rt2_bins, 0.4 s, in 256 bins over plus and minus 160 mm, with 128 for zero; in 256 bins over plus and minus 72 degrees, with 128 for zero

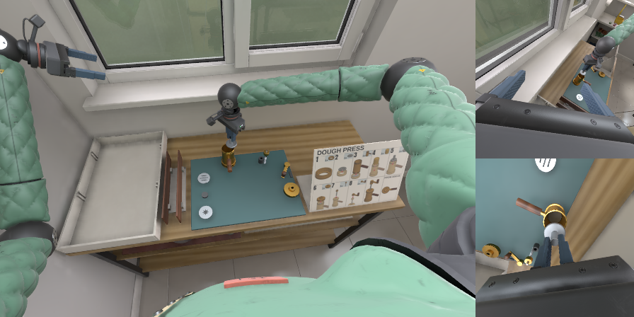R 735 -149 183, 1 0 -100, 87 50 1, 15. L 867 253 484, 28 -81 -51, -95 -31 -2, 110. Camera 139 -19 851, 58 -15 -80, -25 -97 0

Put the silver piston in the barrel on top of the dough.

0 125 135 125 128 128 128 255 128 127 128 128 128 128 0
